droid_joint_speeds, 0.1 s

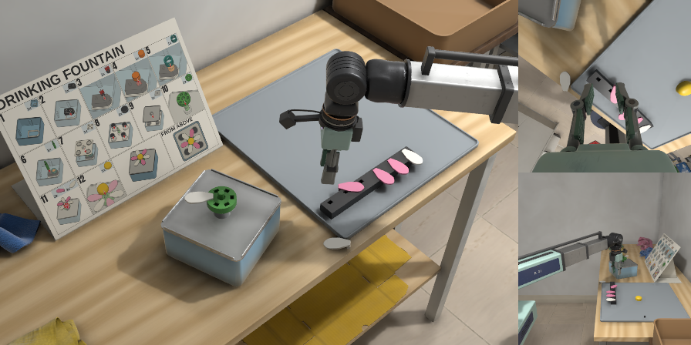R joints 44 94 138 138 0 -90 -2, 589 -519 110, 5 -4 -100, -67 -74 0, 36. Torso joints 596. Base. Camera 1320 125 1109, -45 -52 -72, -76 65 0

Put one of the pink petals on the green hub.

[0.10, -0.11, -0.053, -0.053, -0.01, -0.07, -0.07, 0.62, 0.000, 0.000, 0.000, 0.00]
